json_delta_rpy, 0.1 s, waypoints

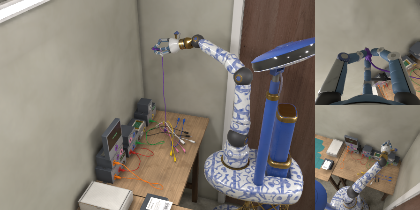R 555 -274 1442, 96 -11 -26, -26 4 -96, 13, tips 0 -10 145, 15 9 145, -15 9 145. Base. Camera 140 1453 2189, 20 -82 -54, -98 -21 -4

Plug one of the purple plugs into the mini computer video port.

{"arm": {"position": {"x": -0.3, "y": -0.9, "z": 18.0}, "rotation": {"roll": 0.2, "pitch": 0.1, "yaw": -0.3}, "grip": 0.00, "thumb": {"thumb_x": 0.0, "thumb_y": 14.6, "thumb_z": -7.8}, "index": {"index_x": -17.3, "index_y": -10.8, "index_z": -10.1}, "middle": {"middle_x": 16.2, "middle_y": -9.8, "middle_z": -9.8}}, "base": {"forward": -0.1, "left": 0.0, "turn_left": 0.0}}
